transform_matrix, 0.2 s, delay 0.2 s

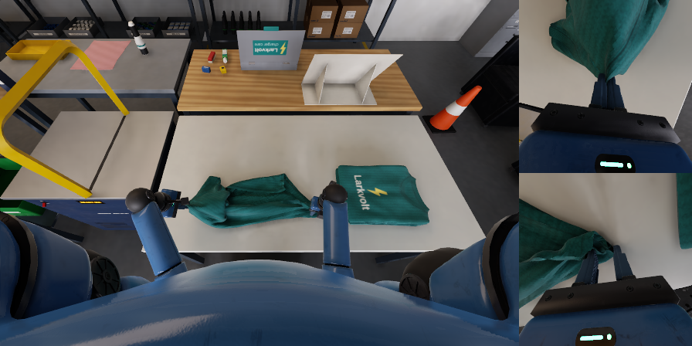R 376 -247 16, 5 1 -100, -26 -97 -3, 30. L 385 302 89, 29 -23 -93, -93 15 -33, 5. Base. Head 0 60. Camera 96 0 846, 50 0 -87, 0 -100 0
right matrix: 0.965 -0.255 0.053 0.376 -0.256 -0.967 0.012 -0.247 0.048 -0.025 -0.999 0.016; gripper: 0.030
left matrix: -0.211 -0.933 0.292 0.385 -0.962 0.146 -0.231 0.302 0.173 -0.329 -0.928 0.089; gripper: 0.005
base: 0.000 0.000 0.000
head: 0.002 1.046

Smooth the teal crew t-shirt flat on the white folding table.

right matrix: 0.965 -0.257 0.049 0.376 -0.258 -0.966 0.006 -0.248 0.046 -0.019 -0.999 0.014
left matrix: -0.131 -0.963 0.235 0.371 -0.973 0.080 -0.215 0.305 0.188 -0.257 -0.948 0.059; gripper: 0.000
